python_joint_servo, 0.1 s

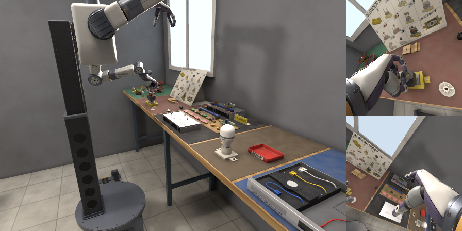R joints 117 13 -78 104 -97 102 -90, 449 47 1373, 0 0 -100, 100 0 0, 96, tips 15 -12 123, 21 106 124, 4 106 125, -13 107 122, -28 104 102. L joints -10 30 -10 122 1 -77 46, 432 305 912, 0 1 -100, -92 -39 -1, 6, tips 11 -31 107, 26 -60 109, 6 -44 70, -10 -41 62, -21 -41 55. Torso joints 846. Camera -48 -1210 1237, 38 87 -31, 91 -40 -3
right.servo_j([2.051, 0.224, -1.361, 1.822, -1.687, 1.776, -1.572])
right.gripper.move(0.096)
right.move_thumb(0.015, -0.012, 0.123)
right.move_index(0.021, 0.106, 0.124)
right.move_middle(0.004, 0.106, 0.125)
right.move_ring(-0.013, 0.107, 0.122)
right.move_little(-0.028, 0.104, 0.102)
left.servo_j([-0.178, 0.523, -0.171, 2.123, 0.009, -1.351, 0.806])
left.gripper.move(0.006)
left.move_thumb(0.011, -0.031, 0.107)
left.move_index(0.026, -0.060, 0.109)
left.move_middle(0.006, -0.044, 0.070)
left.move_ring(-0.010, -0.041, 0.062)
left.move_little(-0.021, -0.041, 0.055)
torso.move(0.846)

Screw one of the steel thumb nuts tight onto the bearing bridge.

right.servo_j([2.050, 0.223, -1.361, 1.819, -1.688, 1.776, -1.573])
left.servo_j([-0.177, 0.523, -0.170, 2.119, 0.012, -1.349, 0.805])
left.gripper.move(0.000)
left.move_thumb(0.010, -0.039, 0.105)
left.move_index(0.026, -0.054, 0.107)
left.move_ring(-0.010, -0.041, 0.061)
